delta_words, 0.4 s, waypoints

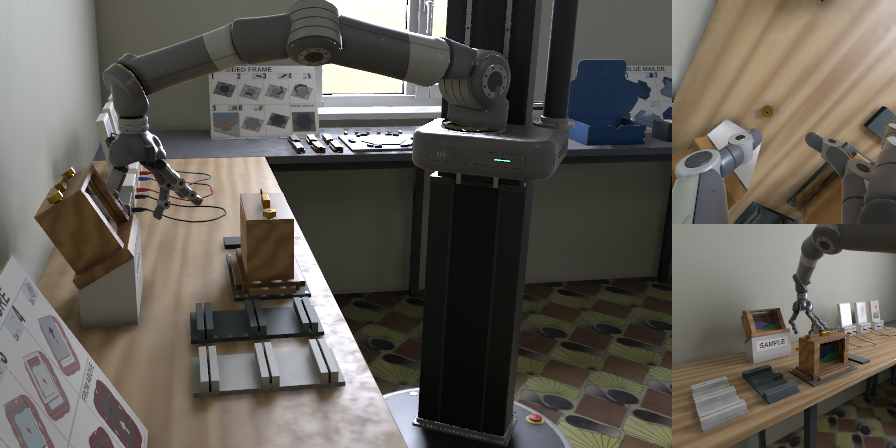R -402 476 1620, 3 100 1, 72 -3 69, 58, tips 0 -42 176, 30 125 157, 0 39 178, -30 122 159. Base. Camera 596, 0 29 96, 100 -2 0

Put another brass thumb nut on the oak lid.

R left 26 down 40 near 16 tipleft 1 open 1t500500500i500500501m500500500r500504496 B500500500
